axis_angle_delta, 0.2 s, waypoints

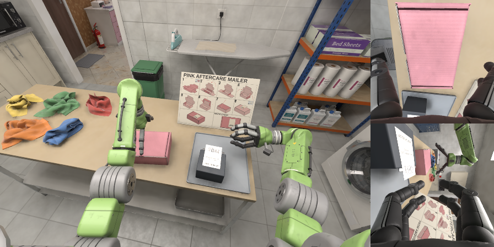R 553 -207 981, 16 98 -14, 2 14 99, 29, tips 18 -22 146, 18 22 147, -18 22 147, -18 -22 146. L 576 199 947, 0 0 -100, 100 -6 0, 126, tips 18 100 127, 18 -98 133, -18 -102 129, -18 102 129. Base. Head 0 46. Camera 113 3 1518, 69 0 -72, 1 -100 0

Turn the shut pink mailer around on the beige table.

right position: 0.1 -0.3 -0.1; rotation: 0.93 0.34 -0.14 0.2; gripper: 2.9; thumb: 0.0 0.0 0.0; index: 0.0 0.0 0.0; middle: 0.0 0.1 0.0; ring: 0.0 0.0 0.0
left position: 0.1 -0.3 0.0; rotation: 0.76 0.64 -0.11 0.2; thumb: 0.0 0.1 -0.1; index: 0.0 -0.4 -0.5; middle: 0.0 -0.1 -0.1; ring: 0.0 0.0 -0.1
base: 0.0 0.0 0.0
